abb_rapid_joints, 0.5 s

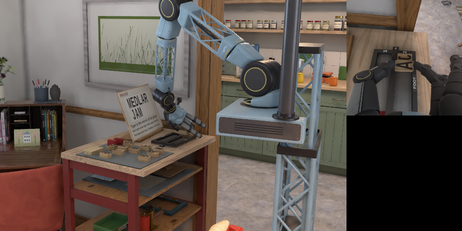R joints 14 52 -15 114 99 -32 64, 542 -443 62, -13 -68 -72, -98 17 2, 47, tips 0 -36 175, 30 116 164, 0 34 178, -30 113 166. Torso joints 637. Base. Camera -228 1670 616, 36 -91 -21, -93 -37 1
MoveAbsJ [13.9,52.2,-14.7,113.7,98.8,-31.8,64.4], vmax, fine, tool0;
g_MoveTo 47.0;
Set_thumb [0.0,-36.1,175.5];
Set_index [30.3,116.0,163.9];
Set_middle [0.0,34.1,178.0];
Set_ring [-30.3,113.2,166.5];
Set_torso [637.2];
Set_base [0.0,0.0,0.0];

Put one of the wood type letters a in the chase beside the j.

MoveAbsJ [14.8,53.2,-13.6,112.4,101.7,-33.3,60.9], vmax, fine, tool0;
g_MoveTo 32.4;
Set_thumb [0.0,-34.2,175.0];
Set_index [30.3,115.7,164.1];
Set_middle [0.0,30.5,177.3];
Set_ring [-30.3,118.7,161.5];
